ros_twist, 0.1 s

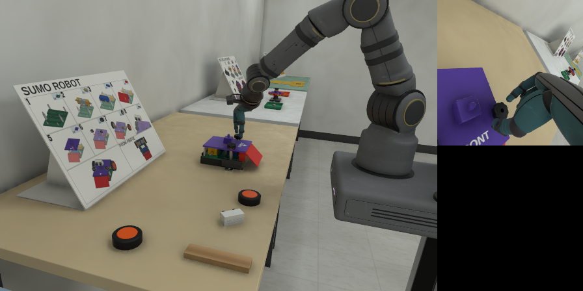R 474 -115 92, -1 0 -100, 49 -87 -1, 22, tips 14 16 104, 13 63 105, 6 36 60. Base. Camera 263 868 378, 26 -91 -32, -96 -29 5

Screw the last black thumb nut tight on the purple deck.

twist: {linear: {x: 0.002, y: 0.002, z: -0.008}, angular: {x: 0.05, y: -0.03, z: 0.74}}
gripper: {position: 0.021}
thumb: {thumb_x: 0.000, thumb_y: 0.000, thumb_z: 0.000}
index: {index_x: 0.000, index_y: 0.000, index_z: 0.000}
middle: {middle_x: 0.000, middle_y: 0.000, middle_z: 0.000}
cmd_vel: {linear: {x: 0.000, y: 0.000}, angular: {z: 0.00}}
